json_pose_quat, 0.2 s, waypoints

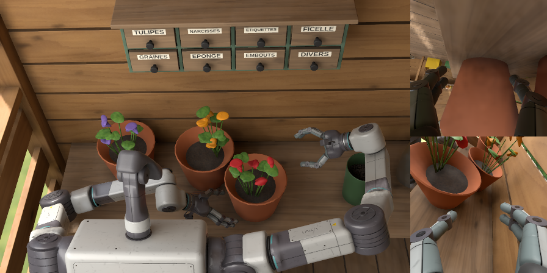R 625 -475 811, 22 81 -55, 84 12 52, 78, tips 0 -48 145, 12 47 147, -12 47 147. L 494 -220 657, 22 -79 -58, 95 30 -6, 114, tips 0 66 146, 12 -65 147, -12 -65 147. Camera -469 -264 2260, 62 6 -78, 3 -100 -5
{"right": {"position": [0.625, -0.475, 0.811], "rotation": [0.147, -0.484, -0.734, -0.452], "gripper": 0.078, "thumb": [0.000, -0.048, 0.145], "index": [0.012, 0.047, 0.147], "middle": [-0.012, 0.047, 0.147]}, "left": {"position": [0.494, -0.220, 0.657], "rotation": [0.356, 0.514, 0.724, -0.291], "gripper": 0.114, "thumb": [0.000, 0.066, 0.146], "index": [0.012, -0.065, 0.147], "middle": [-0.012, -0.065, 0.147]}}

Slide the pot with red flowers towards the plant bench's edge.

{"right": {"position": [0.624, -0.475, 0.812], "rotation": [0.149, -0.486, -0.735, -0.448], "index": [0.012, 0.046, 0.147]}, "left": {"position": [0.510, -0.249, 0.657], "rotation": [0.360, 0.507, 0.728, -0.288], "gripper": 0.115, "thumb": [0.000, 0.067, 0.146], "index": [0.012, -0.066, 0.147], "middle": [-0.012, -0.066, 0.147]}}
